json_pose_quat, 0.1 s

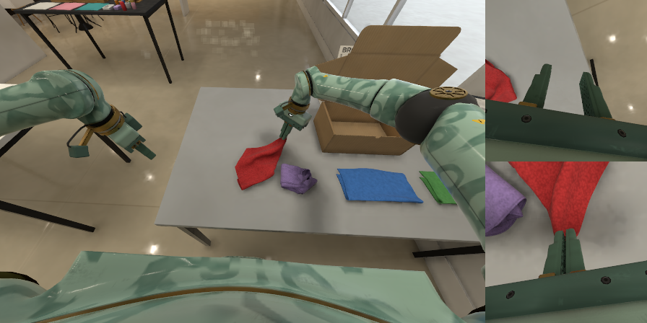R 583 -136 101, -9 15 -98, 68 74 5, 2. L 411 307 193, 13 -12 -98, 58 81 -3, 39. Base. Head 3 56. Camera 132 4 576, 56 3 -83, 5 -100 0
{"right": {"position": [0.583, -0.136, 0.101], "rotation": [0.070, -0.360, -0.929, -0.052], "gripper": 0.002}, "left": {"position": [0.411, 0.307, 0.193], "rotation": [0.080, 0.303, 0.949, -0.040], "gripper": 0.039}, "base": [0.000, 0.000, 0.000], "head": [0.052, 0.980]}

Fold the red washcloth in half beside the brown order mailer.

{"right": {"position": [0.585, -0.140, 0.096], "rotation": [0.068, -0.359, -0.929, -0.051], "gripper": 0.000}}
